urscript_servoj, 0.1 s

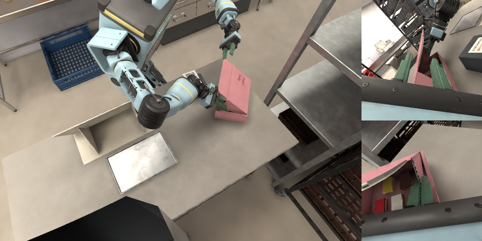R joints 122 41 -125 127 12 -67 116, 539 -163 111, 83 11 -55, 7 -99 -10, 2. L joints 85 57 -82 111 -2 27 17, 471 82 198, 17 -99 0, -61 -10 -79, 37. Torso joints 424. Base. Camera 570 -764 1010, -20 43 -88, 93 38 -2
servoj([2.1314, 0.7220, -2.1875, 2.2131, 0.2105, -1.1728, 2.0184]) # right
rq_move(250) # right
servoj([1.4885, 1.0029, -1.4235, 1.9457, -0.0317, 0.4763, 0.2965]) # left
rq_move(169) # left
set_torso([0.424])
set_base([0.000, 0.000, 0.0000])

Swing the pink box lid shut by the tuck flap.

servoj([2.1282, 0.7237, -2.1874, 2.2141, 0.2002, -1.1743, 2.0229]) # right
rq_move(255) # right
servoj([1.4927, 0.9873, -1.4260, 1.9450, -0.0341, 0.4614, 0.2998]) # left
set_base([0.000, 0.000, 0.0004])
